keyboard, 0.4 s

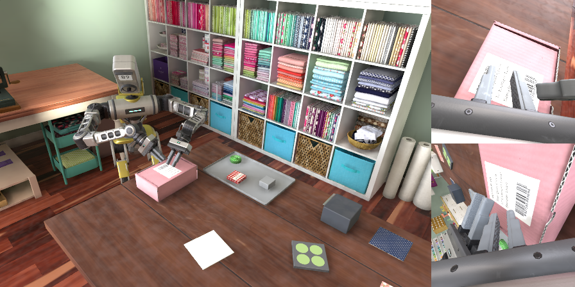R -256 834 1326, 74 59 -34, -54 81 24, 13. L -205 836 1284, -41 64 -65, -85 0 53, 25. Base. Camera 962, 1 49 87, 100 -2 0

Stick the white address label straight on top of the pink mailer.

R> r2 L> r1
